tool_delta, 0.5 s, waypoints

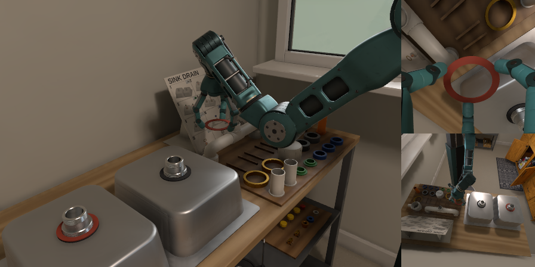R 38 372 864, 0 100 0, -35 0 -94, 76, tips 0 -42 152, 43 25 152, -41 24 153. Base. Camera 553, -2 43 90, 100 4 0

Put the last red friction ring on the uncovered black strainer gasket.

R443684492499500438485t500507499i486495498m513496498 B500500500
